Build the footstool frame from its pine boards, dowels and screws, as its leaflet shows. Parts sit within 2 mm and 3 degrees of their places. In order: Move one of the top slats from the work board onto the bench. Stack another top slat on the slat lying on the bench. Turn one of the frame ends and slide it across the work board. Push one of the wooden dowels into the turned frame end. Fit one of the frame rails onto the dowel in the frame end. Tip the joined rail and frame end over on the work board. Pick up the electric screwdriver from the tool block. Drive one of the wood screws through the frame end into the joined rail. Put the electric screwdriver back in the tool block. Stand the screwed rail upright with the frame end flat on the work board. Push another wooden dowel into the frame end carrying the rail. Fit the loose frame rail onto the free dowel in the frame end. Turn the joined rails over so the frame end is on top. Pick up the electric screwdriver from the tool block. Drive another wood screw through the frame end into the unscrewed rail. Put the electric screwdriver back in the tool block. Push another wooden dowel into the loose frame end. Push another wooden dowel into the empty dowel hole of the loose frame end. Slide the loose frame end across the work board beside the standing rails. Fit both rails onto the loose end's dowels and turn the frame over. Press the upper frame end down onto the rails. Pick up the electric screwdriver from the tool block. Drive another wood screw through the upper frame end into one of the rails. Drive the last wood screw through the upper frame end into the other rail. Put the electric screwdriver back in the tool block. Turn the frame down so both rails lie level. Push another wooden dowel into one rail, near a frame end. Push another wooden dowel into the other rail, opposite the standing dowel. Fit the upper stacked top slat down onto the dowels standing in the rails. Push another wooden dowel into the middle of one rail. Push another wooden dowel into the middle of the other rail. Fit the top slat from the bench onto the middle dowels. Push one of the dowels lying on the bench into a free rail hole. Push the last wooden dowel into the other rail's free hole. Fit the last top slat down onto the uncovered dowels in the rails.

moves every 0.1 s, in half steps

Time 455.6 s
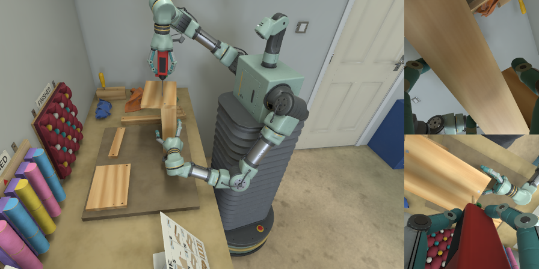C539 R466604486494600498506499400038t500477646i527514646m477514646e480571550 L475684479483500598402500483127t500571647i563464647m438464647e555696419

R499464630480538530500 Li501500500
R503480647478540530500
R509492652477540526500
R518506653476538521500
R522514652477536516500
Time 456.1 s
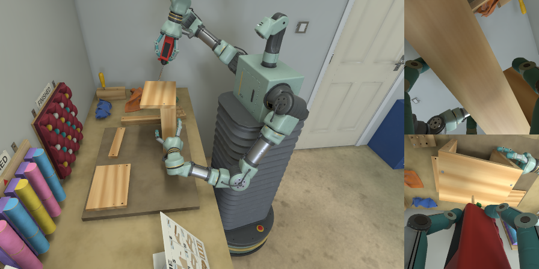C539 R466602518471595486479479405038t500477646i527514646m477514646e486577584 L475684479482500598402500482128t500572647i563464647m438464647e555696419

R530524646480536510500 L505498494
R533532644481536505500 L506498488
R539542639483536501500 L507498479
R543548637485534497500 L507498477
R546554631488534491500 L508496474
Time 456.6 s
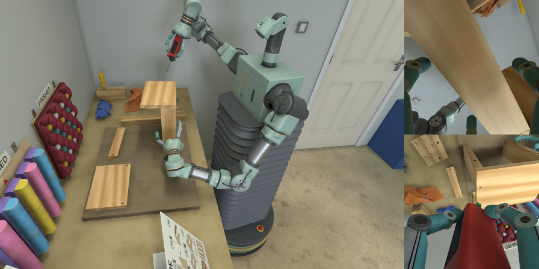C539 R473611550464591481455465418038t500477646i527514646m477514646e503595615 L475684476482500598402500482128t500572647i563464647m438464646e555696417

R551558625491536489500i455474464m543477465 L508496474
R557566623492536486500 L506498472
R561570617495536484500 L506498472
R563576613497536480500 L508498474
R564578605500538477500 L508496474
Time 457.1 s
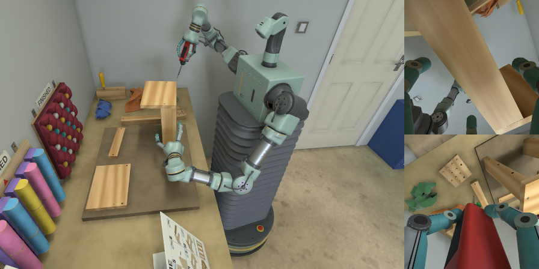C539 R485627577470594485431468436038t500477646i528513646m477514646e526615632 L476684471482500598402500482128t500572647i563464647m438464646e556695413

R565584604500538474500e617560533 L506498472
R566586598504538472500e632536529 L506498472
R571590594507538469500e636516521 L508498471
R575588586510540470500 L510496470
R572586576511538471500 L508498468
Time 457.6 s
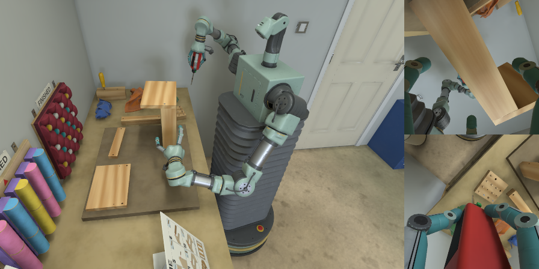C539 R501648599488599494410487459038t500477646i528513646m477514646e555624637 L478684465482500598402500482128t500572647i563464647m438464646e558694410

R562576561512536473500 L506498472
R547560544510530477500 L504498479
R534540527508524484500 L503498485
R518518514504514492500
R509504505
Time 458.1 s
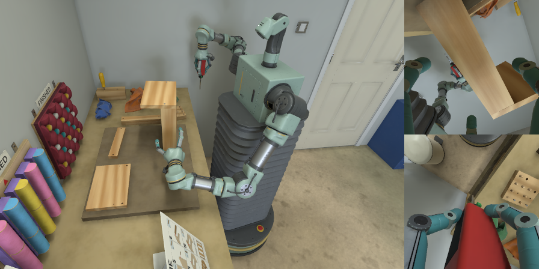C539 R509659607501600501403502477038t500477646i528513646m477514646e567624637 L478684461482500598402500482128t500572647i563464647m438464646e558693407

hold
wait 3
L503498498
R502494496
R504494495
L503498498
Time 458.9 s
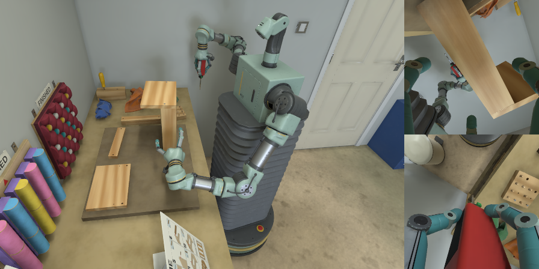C539 R509659607501600501403502477038t500477646i528513646m477514646e567624637 L478684461482500598402500482128t500572647i563464647m438464646e558693407

R502494496
hold
hold
B500500501
B499498508
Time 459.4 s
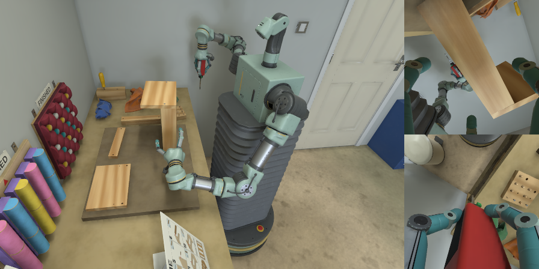C539 R509659607501600501403502477038t500477646i528513646m477514646e566624637 L478684461482500598402500482128t500572647i563464647m438464646e558693407

B498495521
B496492537
B494489552
B493486564
B492483573
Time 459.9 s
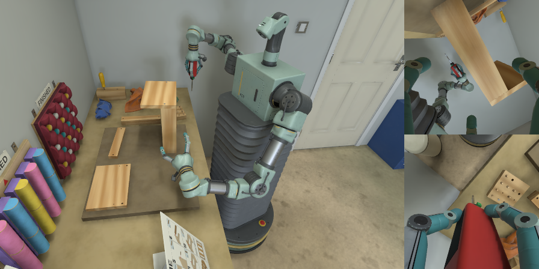C539 R493659599501600501408502461038t500477646i528513646m477514646e549624638 L486684449467500594406500467128t500572647i563464647m438464646e571693409

B492482578
B492482579
B493483577
B493484571
B493486562
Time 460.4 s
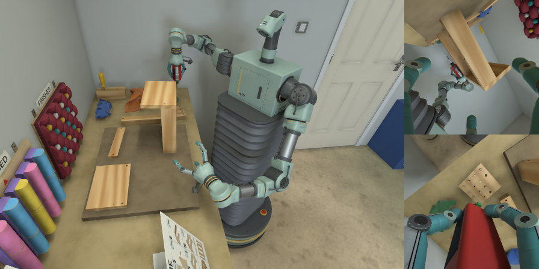C539 R472659582501600501420502441038t500477646i528513646m477514646e513624632 L501684436445500584416500445128t500572647i563464647m438464646e595693417

B494489550
B496493536
B498496519
B497496510
B493491515
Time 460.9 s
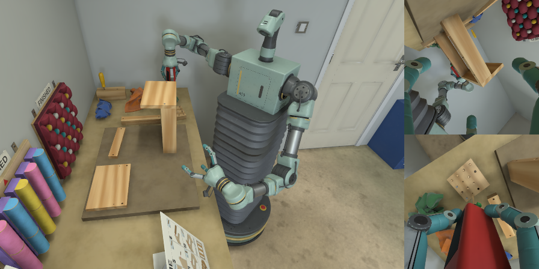C539 R464659572501600502427502432038t500477646i528513646m477514646e499624627 L509685430436500577423500436128t500572647i563464647m438464646e605693423

B485481531
B477470548
L501494512 B470462561
B466456570
B463452576
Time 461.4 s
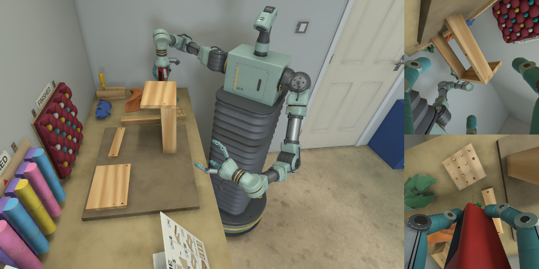C539 R451659570500600502441501419038t500477646i528513646m477514646e478624630 L522684439423500564436500423128t500572647i563464647m438464646e616693446

B463450578
B464452577
B468456571
B472462561
B477470548
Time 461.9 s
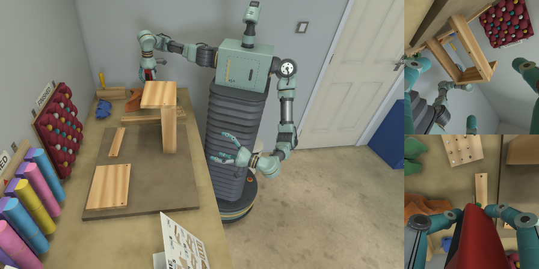C539 R433659562500600502462502407038t500477646i528513646m477514646e444624626 L534684452410501543457500410128t500572647i563464647m438464646e625693483

B483480533
B492490517
hold
hold
hold
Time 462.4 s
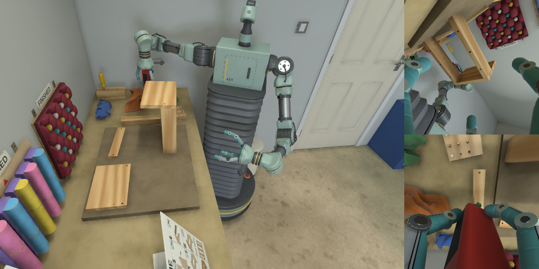C539 R432659559500600502467502406038t500477646i528513646m477514646e437624624 L537685454408500539461500408128t500572647i563464647m438464646e626693492

hold
hold
hold
hold
hold
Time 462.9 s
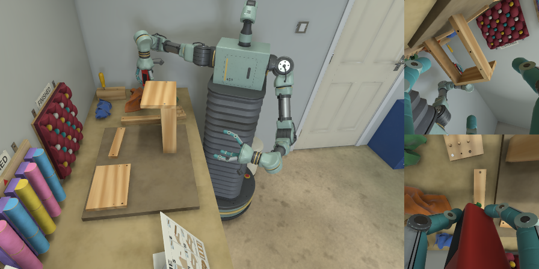C539 R431659560500600502466502406038t500477646i528513646m477514646e437624625 L536684455408500539461500408128t500572647i563464647m438464646e626693492

hold
Rt500536476i456473464m543477465
hold
hold
R488496501504506502500
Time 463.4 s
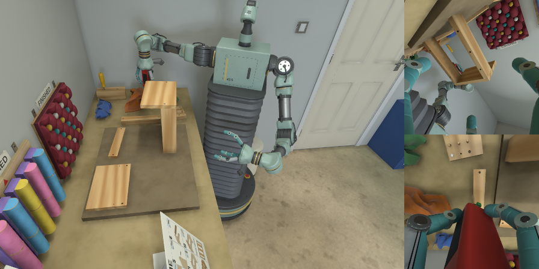C539 R431659560500600502466502406038t500477646i528513646m477514646e437624625 L537684454408500539461500408128t500572647i563464647m438464646e626693492

R471496502508514504500
R442498504516526511500e481460479
R412500510522532516500e480448475
R383500525525538519500e482440473
R368500542523540520500e486446475
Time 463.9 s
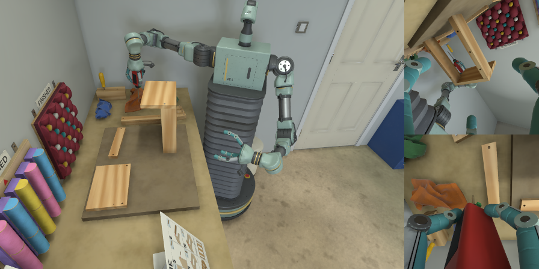C539 R413660563493598516447510416038t500477646i528513646m477514646e434616621 L537684454408500539461500408128t500572647i563464647m438464646e626693492

R363498561518542519500e495456486
R366496576512540519500e499474496
R375492590505540516500
R384490602498538514500
R396492614493538511500
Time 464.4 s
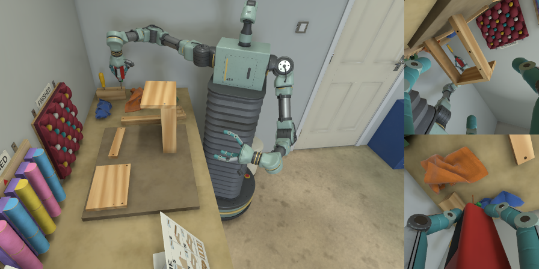C539 R384660580489596525423508437038t500477646i528513646m477514646e434610620 L537684454408500539461500408128t500572647i563464647m438464646e626693492

R407492625486538508500
R415492632481538502500
R424492640476538498500
R437496635474536495500e496514495
R453500625474534495500
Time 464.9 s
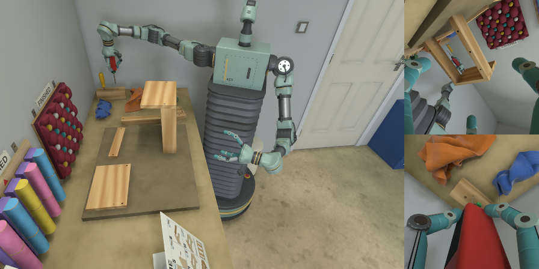C539 R367660609496599513408501461038t500477646i528513646m477514646e436611623 L537684455408500539461500408128t500572647i563464647m438464646e626693492

R468508609475530494500
R479516590479526493500
R489524567484520495500i455475464
R495530539490512497500
R499526516
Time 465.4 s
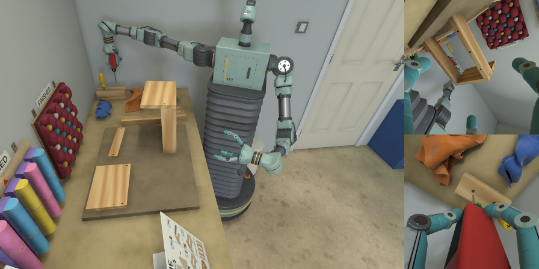C539 R362665624501600499403501477038t500477646i528513646m477514646e432613617 L537684454408500539461500408128t500572647i563464647m438464646e626693492

R502514503
hold
R506496501
hold
hold
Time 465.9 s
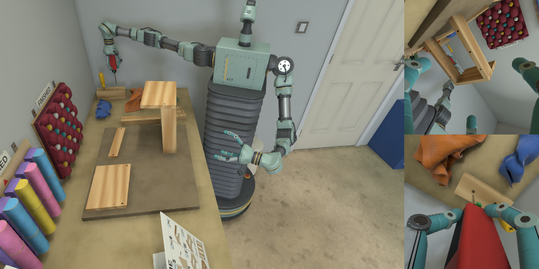C539 R362667624501600499403501476038t500477646i528513646m477514646e432615617 L537684454408500539461500408128t500572647i563464647m438464646e626693492

R504510502
R504524495503502500500
R504536495
R503536498
R504528502
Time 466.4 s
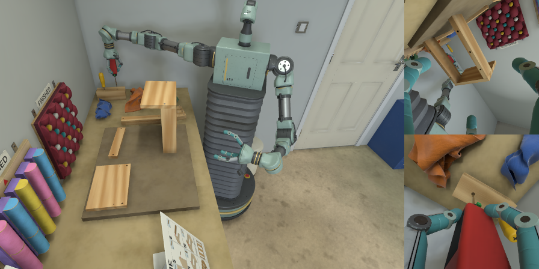C539 R362674624501600501403501477038t500477646i528513646m477514646e432618618 L537684454408500539461500408128t500572647i563464647m438464646e626693492

R504520502
R506514501
R504512502
hold
hold
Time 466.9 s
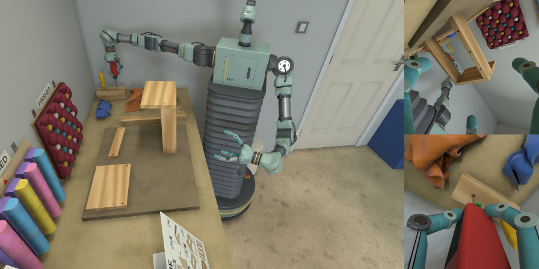C539 R362678624501600501403501477038t500477646i528513646m477514646e432621618 L537684454408500539461500408128t500572647i563464647m438464646e626693492

hold
R506494501
hold
hold
R504512502
R503530500
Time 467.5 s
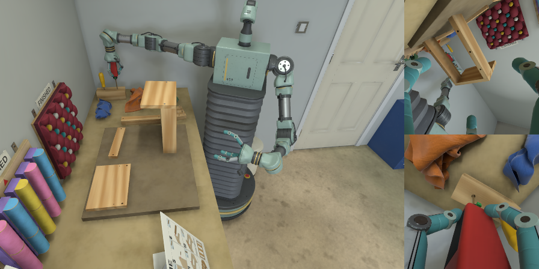C539 R362678624501600501403501477038t500477646i528513646m477514646e432621618 L537684454408500539461500408128t500572647i563464647m438464646e626693492

R503548500
R503552500
R504542502
R504530502
R504520502
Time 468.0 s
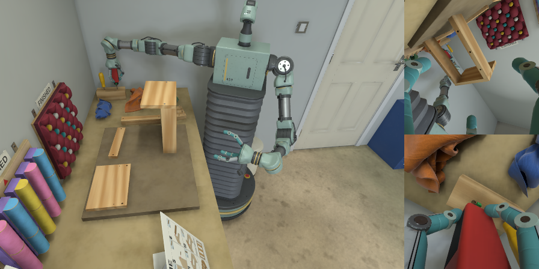C539 R362690624501600501403501477038t500477646i528513646m477514646e432627617 L537684454408500539461500408128t500572647i563464647m438464646e626693492

R504514499e497520490
R504508499e495516491
hold
hold
hold
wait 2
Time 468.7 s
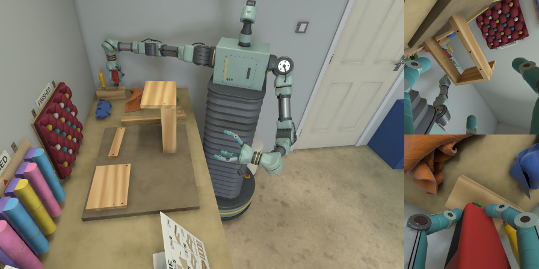C539 R362692624501600501403501477038t500477646i528513646m477514646e432630616 L537684454408500539461500408128t500572647i563464647m438464646e626693492

R504494502t500520490i473484486m525487486 L504496502499500496500
Rt500501500i499500500m501500500 L507496502499500493500
Rt500499500i501500500m499501500 L511492501497500487500
Rt500498500i502501500m498501500 L517490502497500482500
Rt500497500i502501500m498501500 L525484503494500476500
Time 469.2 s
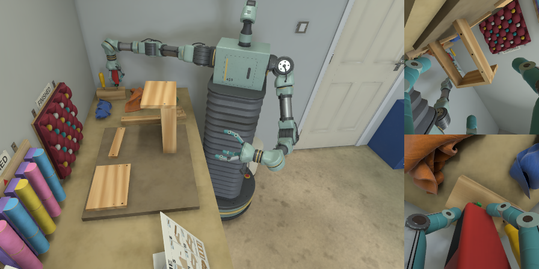C539 R362692624501600501403501477044t500474646i531515647m474516646e432630616 L538684455408509539461502408128t500572647i563464647m438464646e628692491

Rt500490500i505504500m494503500 L532482505495498474500
Rt500481500i513510500m485508500 L541478507495498468500
R504494502t500478500i515511500m483509500 L547476509495498464500
R504480502i510507500m487507500 L555472508493498462500
R504464502i503503500 L557470509492498461500
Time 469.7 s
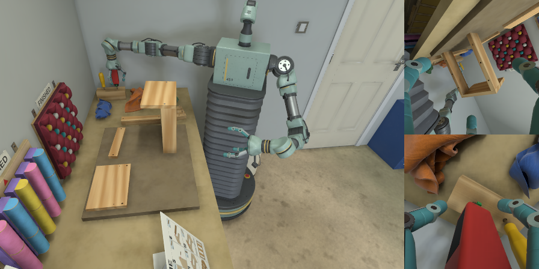C539 R362690624501600501403501477083t500451646i545525647m458525647e432630616 L548680456413534536464508407128t500572647i563464647m438464646e639686487

R503448500 L559468507492496461500
R503440500m499500500 L560468509494496459500
R502436499 L560468509492496461500e544444468
R503436500 L560468509492496461500e540440469
R503436500 L560468509492494461500e538438471
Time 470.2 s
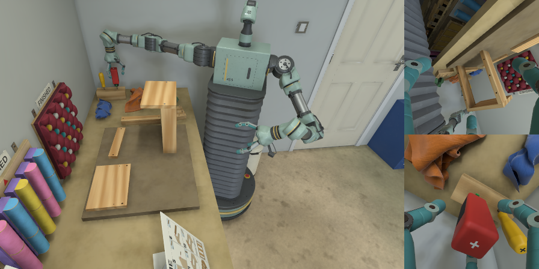C539 R362678624501600501403501477085t500450646i544525647m456525647e432622618 L561674457427561531471512405128t500572647i563464647m438464646e650674480

R504436502 L560468509492494461500e538432471
R504434502 L561468511489494460500e535430470
R504432499499498498500 L561468511489494460500
R513422485498490494500 L561468511489494460500
R524414466499482488500 L560470509491492462500
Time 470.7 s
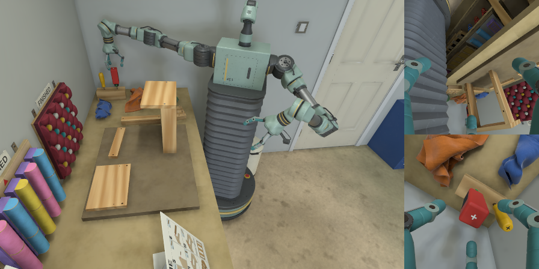C539 R363662622503600500403503474085t500450646i544525647m456525647e431613617 L574668459447582522480513403128t500572647i563464647m438464646e658658474

R542408440498474481500 L560470509491492462500
R557410417496470478500 L560470509491492462500
R574418400494466476500 L559470510488492461500
R583430392492462481500 L556472510488492461500
R592444390492460486500 L553474510487492464500
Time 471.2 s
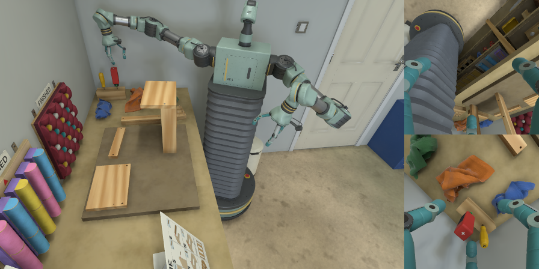C539 R377645602518598500414516451085t500449646i544525647m456525647e434599617 L588663460472595511490509401128t500572647i563464647m438464646e663642470

R598454391489458493500 L550476509489492466500
R606466392490454503500 L542478508488492469500
R610476397490450513500 L533482507490492470500
R607488409493450523500 L525486506492494476500
R593498428494454528500 L519490505492496481500e493454491
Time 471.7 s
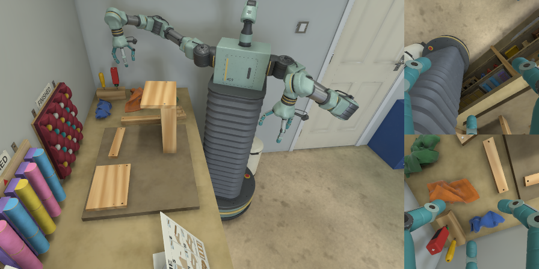C539 R400639580511599501437508423085t500449646i544525647m456525647e441599626 L596659461494600502497502400128t500572647i563464647m438464646e664628467

R569502452496462524500 L512492503495498486500e495462494
R544504471496472518500 L507496502494498489500e495468494
R521500488497484510500 L504496502
hold
hold
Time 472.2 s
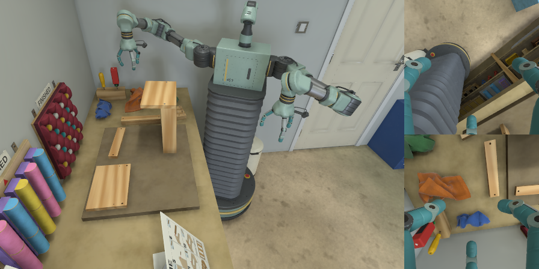C539 R407640574500600500450500414085t500449646i544525647m456525647e443604630 L597658461500600500498500400128t500572647i563464647m438464646e663623466

hold
hold
Re496500498 Le500498500
R501486502e496490498 L502488503e500488500
R501470502e496472498 L502470503e499472498
R503452500e498454497 L501452502e499456498
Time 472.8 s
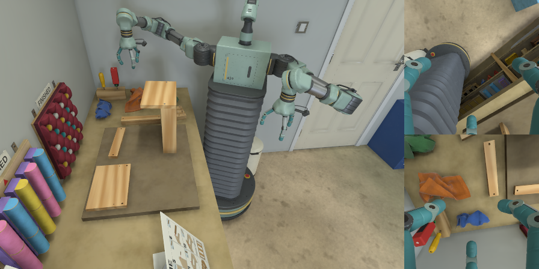C539 R406637574500600500449500414085t500449646i544525647m456525647e443603630 L597656461500600500498500400128t500572647i563464647m438464646e663621467

R504444502e498446497 L501444502e499448498
R504444502e499446498 L503446500e500446500
R502458503e499460498 L504458502e500458500
Re499478498 Le500478500
hold
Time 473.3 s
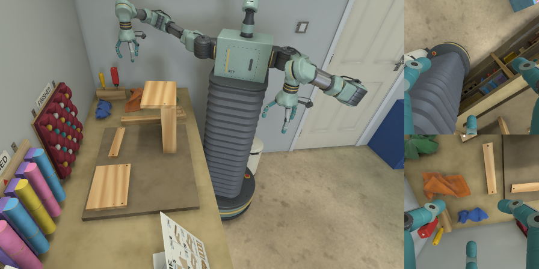C539 R406629574500600500450500414085t500449646i544525647m456525647e443593630 L597647461500600500498500400128t500572647i563464647m438464646e663611466

R503496500
hold
hold
hold
hold
B502503497
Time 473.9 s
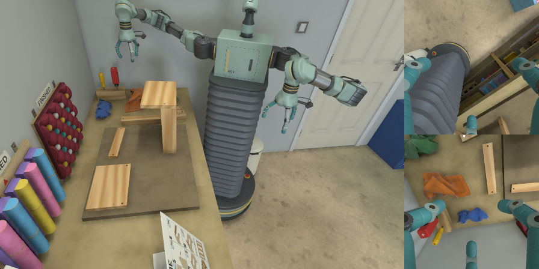C539 R406628574500600500449500414085t500449646i544525647m456525647e443593630 L597647461500600500498500400128t500572647i563464647m438464646e663611466

B507508492
B512515486
B517520480
B521526474
B527531469
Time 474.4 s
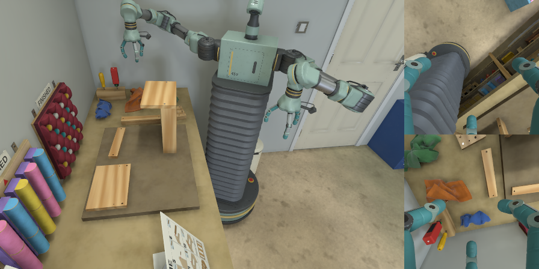C539 R413628575500600500445500416085t500449646i544525647m456525647e452592628 L597647452500600499493499400128t500572647i563464647m438464646e664611454

B531536465
B535540460
B538544455
B542548451
B545551448
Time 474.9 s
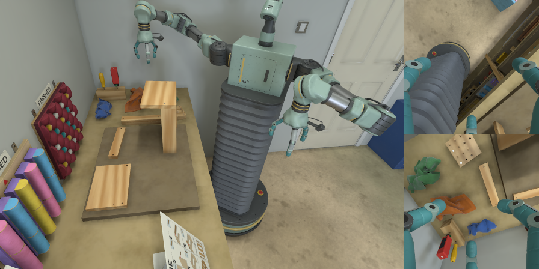C539 R433628574500600500432500426085t500449646i544525647m456525647e477592621 L595647423500600499477499403128t500572647i563464647m438464646e662611418

B547553446
B549555443
B551557442
B553559440
B553559440
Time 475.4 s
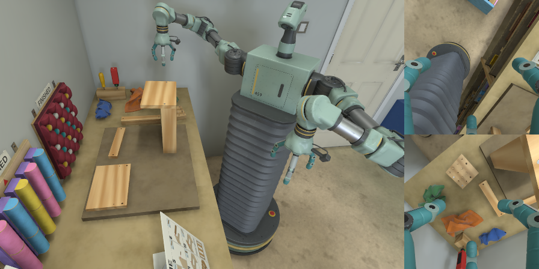C539 R457628568500600500419500441085t500449646i544525647m456525647e509593606 L587647388500600499458499409128t500572647i563464647m438464646e651611371

B553559439
B552558440
B551557442
B550555444
B548553446
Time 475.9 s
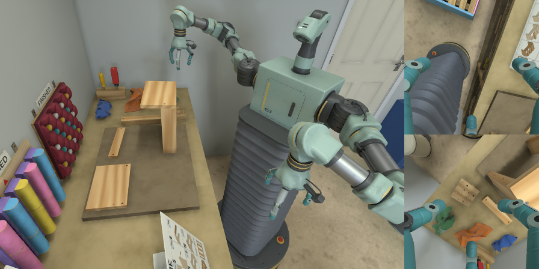C539 R481628557500600500409500459085t500449646i544525647m456525647e540593584 L571647354500600500441500420128t500572647i563464647m438464646e630611325

B545551448
B541548452
B538544456
B534539460
B530535464
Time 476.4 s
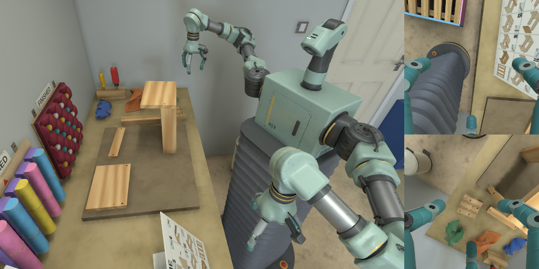C539 R497628545500600500404500474085t500449646i544525647m456525647e560593562 L554647331500600500429500430128t500572647i563464647m438464646e607611291

B526530469
B521525475
B516519481
B511514487
B507508492
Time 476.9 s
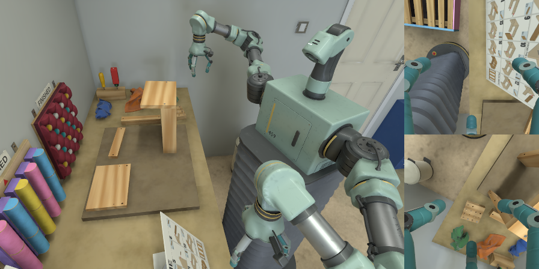C539 R503628539500600500402500481085t500449646i544525647m456525647e569593550 L545647321500600500424500435128t500572647i563464647m438464646e593611276

hold
hold
hold
hold
hold
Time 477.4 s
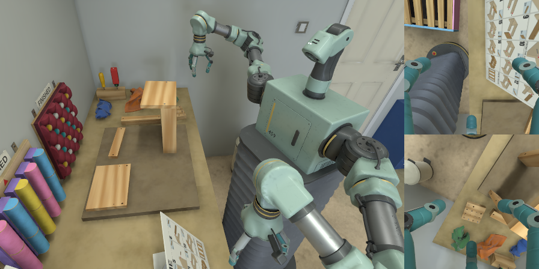C539 R503628540500600500402500481085t500449646i544525647m456525647e569592549 L544646322500600499424499436128t500572647i563464647m438464646e592611276

hold
hold
hold
hold
hold
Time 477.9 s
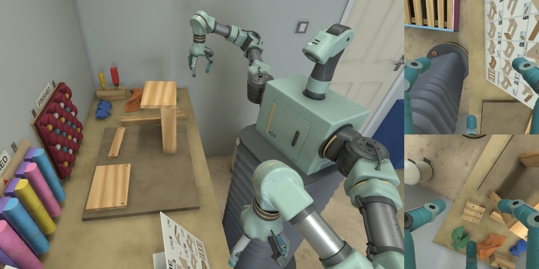C539 R503628539500600500402500481085t500449646i544525647m456525647e569592549 L544647322500600500424500435128t500572647i563464647m438464646e592611275

hold
hold
R501500502500492500500t500508500i494496500m507496500
R498508504500480500500t500512500i490494500m511494500
R494522512500464500500t500512500i490494500
